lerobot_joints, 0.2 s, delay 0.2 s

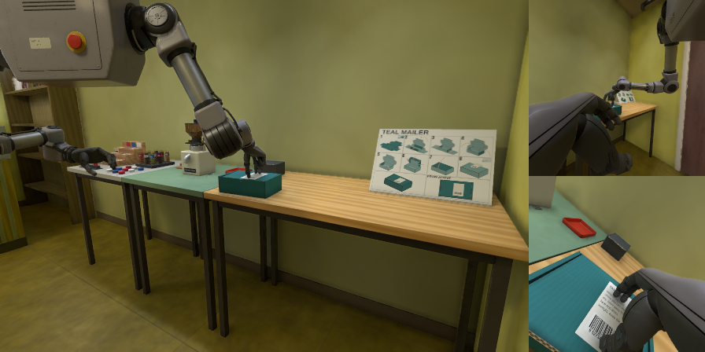R joints -18 27 111 0 -60 42, 396 -434 868, 4 -3 -100, 90 -44 4, 64, tips 15 9 124, 24 88 126, 5 88 126, -11 40 66, -27 38 60. L joints -22 25 120 100 -84 -40, 214 121 933, -47 -64 -61, -48 76 -44, 48, tips 15 -16 124, 23 -79 125, 5 -78 125, -14 -79 122, -35 -79 109. Torso joints 692. Base. Camera -783 -505 1110, 98 2 -21, 1 -100 -2
{"right_j1.pos": -18.3, "right_j2.pos": 27.0, "right_j3.pos": 111.5, "right_j4.pos": -0.3, "right_j5.pos": -60.0, "right_j6.pos": 42.5, "right_grip.pos": 67, "right_thumb_x.pos": 14.7, "right_thumb_y.pos": 8.6, "right_thumb_z.pos": 123.9, "right_index_x.pos": 24.2, "right_index_y.pos": 87.9, "right_index_z.pos": 125.6, "right_middle_x.pos": 5.0, "right_middle_y.pos": 88.1, "right_middle_z.pos": 125.7, "right_ring_x.pos": -11.3, "right_ring_y.pos": 40.3, "right_ring_z.pos": 65.6, "right_little_x.pos": -27.1, "right_little_y.pos": 37.7, "right_little_z.pos": 59.6, "left_j1.pos": -22.1, "left_j2.pos": 25.1, "left_j3.pos": 120.3, "left_j4.pos": 99.8, "left_j5.pos": -84.0, "left_j6.pos": -39.9, "left_grip.pos": 50, "left_thumb_x.pos": 15.2, "left_thumb_y.pos": -15.5, "left_thumb_z.pos": 124.3, "left_index_x.pos": 23.4, "left_index_y.pos": -78.7, "left_index_z.pos": 125.2, "left_middle_x.pos": 5.0, "left_middle_y.pos": -78.4, "left_middle_z.pos": 125.0, "left_ring_x.pos": -13.6, "left_ring_y.pos": -78.6, "left_ring_z.pos": 121.8, "left_little_x.pos": -34.8, "left_little_y.pos": -79.0, "left_little_z.pos": 109.4, "t1.pos": 691.6, "forward.pos": 0.0, "left.pos": 0.0, "turn_left.pos": 0.0}

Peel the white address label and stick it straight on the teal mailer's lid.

{"right_j1.pos": -19.8, "right_j2.pos": 27.1, "right_j3.pos": 112.4, "right_j4.pos": -0.9, "right_j5.pos": -59.2, "right_j6.pos": 43.5, "right_grip.pos": 68, "right_thumb_x.pos": 15.2, "right_thumb_y.pos": 6.6, "right_thumb_z.pos": 124.9, "right_index_x.pos": 24.2, "right_index_y.pos": 86.6, "right_index_z.pos": 125.6, "right_middle_x.pos": 5.0, "right_middle_y.pos": 88.2, "right_middle_z.pos": 126.0, "right_ring_x.pos": -11.5, "right_ring_y.pos": 40.4, "right_ring_z.pos": 65.2, "right_little_x.pos": -27.3, "right_little_y.pos": 37.6, "right_little_z.pos": 59.0, "left_j1.pos": -22.1, "left_j2.pos": 25.2, "left_j3.pos": 120.3, "left_j4.pos": 99.8, "left_j5.pos": -83.9, "left_j6.pos": -39.9, "left_grip.pos": 50, "left_thumb_x.pos": 15.3, "left_thumb_y.pos": -15.3, "left_thumb_z.pos": 124.3, "left_index_x.pos": 23.2, "left_index_y.pos": -78.6, "left_index_z.pos": 125.2, "left_middle_x.pos": 5.0, "left_middle_y.pos": -78.9, "left_middle_z.pos": 125.1, "left_ring_x.pos": -14.1, "left_ring_y.pos": -78.7, "left_ring_z.pos": 121.9, "left_little_x.pos": -34.7, "left_little_y.pos": -79.2, "left_little_z.pos": 109.4, "t1.pos": 691.5, "forward.pos": -0.2, "left.pos": 0.0, "turn_left.pos": 0.0}
